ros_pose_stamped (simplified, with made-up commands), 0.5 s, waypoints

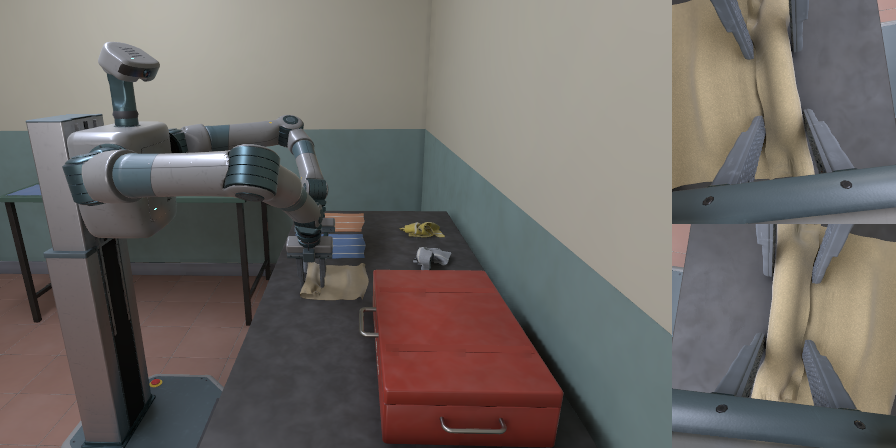R 560 -3 18, 0 34 -94, 100 0 0, 50. L 558 99 17, 0 -34 -94, -100 0 0, 50. Base. Camera 685 -1274 625, -4 95 -31, 100 4 -1
right_pose: {position: {x: 0.5596, y: -0.0035, z: 0.0176}, orientation: {x: -0.698, y: -0.695, z: -0.121, w: 0.123}}
right_gripper: {position: 0.0497}
left_pose: {position: {x: 0.5584, y: 0.0990, z: 0.0167}, orientation: {x: 0.696, y: -0.697, z: 0.121, w: 0.123}}
left_gripper: {position: 0.0501}
base: {forward: 0.0000, left: 0.0000, turn_left: 0.000}

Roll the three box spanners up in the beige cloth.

right_pose: {position: {x: 0.5604, y: -0.0043, z: 0.0366}, orientation: {x: -0.698, y: -0.695, z: -0.121, w: 0.123}}
left_pose: {position: {x: 0.5596, y: 0.0996, z: 0.0356}, orientation: {x: 0.696, y: -0.697, z: 0.121, w: 0.121}}
base: {forward: 0.0000, left: 0.0001, turn_left: 0.000}
